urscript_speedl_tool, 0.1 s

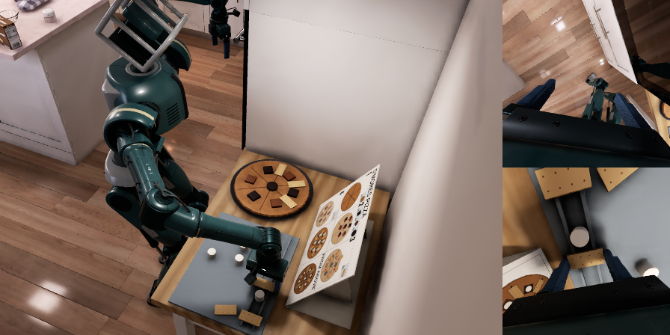R 75 1148 680, -1 100 0, -92 -1 38, 64. L -102 912 1639, 1 100 0, 45 0 -89, 110. Base. Camera 1176, 2 70 71, 100 -3 0

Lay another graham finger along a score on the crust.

speedl(in_tool([0.000, 0.000, -0.004, 0.00, 0.00, 0.00]), a=5) # right
rq_move(114) # right
speedl(in_tool([0.000, 0.000, 0.000, 0.00, 0.00, 0.00]), a=5) # left
rq_move(0) # left
set_base([0.000, 0.000, 0.00])
